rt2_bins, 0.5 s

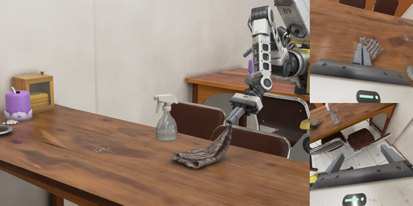R 330 -6 283, 34 76 -55, 93 -34 10, 110. L -48 722 149, 8 85 -52, 100 -9 0, 2. Camera -1032 2164 583, 67 -71 -21, -73 -69 0

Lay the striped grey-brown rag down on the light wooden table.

0 128 128 128 128 128 128 0 89 83 79 112 129 150 252
